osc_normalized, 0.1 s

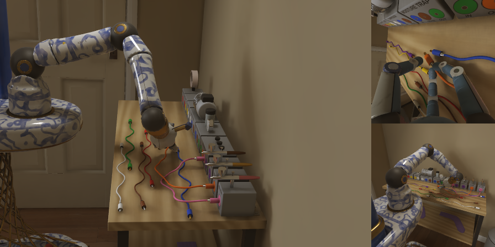R 544 -73 38, 28 72 -64, -26 -59 -77, 16, tips 0 -32 147, 6 4 146, -8 4 147. Base. Camera 405 -1501 660, 13 93 -35, 99 -11 6

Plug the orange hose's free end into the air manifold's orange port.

[0.002, -0.001, 0.008, -0.002, -0.002, -0.003, 0.71, 0.000, 0.000, 0.000, -0.001, -0.001, 0.006, 0.000, 0.000, 0.000, 0.000, 0.000, 0.000]
